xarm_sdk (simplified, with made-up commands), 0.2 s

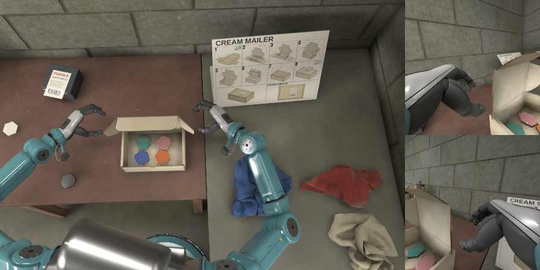R 586 -134 181, 9 73 -68, 86 28 42, 50, tips 15 14 124, 21 79 126, 4 79 126. L 549 209 181, 24 -70 -67, -90 9 -42, 49, tips 15 -15 124, 21 -79 125, 4 -79 125. Base. Camera 123 -182 1384, 32 3 -95, 7 -100 0
right.set_servo_cartesian([586.2, -133.7, 180.7, 148.3, -37.4, 128.8])
right.set_gripper_position(440)
right.move_thumb(15.1, 14.4, 124.3)
right.move_index(21.2, 79.0, 125.6)
right.move_middle(4.3, 79.1, 125.7)
left.set_servo_cartesian([548.7, 209.5, 180.9, -148.0, -37.5, -116.7])
left.set_gripper_position(436)
left.move_thumb(15.2, -14.7, 124.5)
left.move_index(21.0, -78.7, 125.1)
left.move_middle(4.0, -79.3, 125.2)
base.move(0.0, 0.0, 0.0)

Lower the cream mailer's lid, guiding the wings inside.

right.set_servo_cartesian([585.2, -133.8, 181.2, 148.3, -37.4, 128.8])
right.set_gripper_position(443)
right.move_thumb(15.3, 14.1, 124.3)
right.move_index(21.1, 78.8, 125.6)
right.move_middle(4.4, 79.2, 125.6)
left.set_servo_cartesian([548.6, 209.6, 180.7, -148.0, -37.5, -116.6])
left.set_gripper_position(438)
left.move_thumb(15.3, -14.4, 124.5)
left.move_index(21.0, -78.9, 125.2)
left.move_middle(4.1, -79.0, 125.1)
base.move(0.0, 0.1, 0.0)
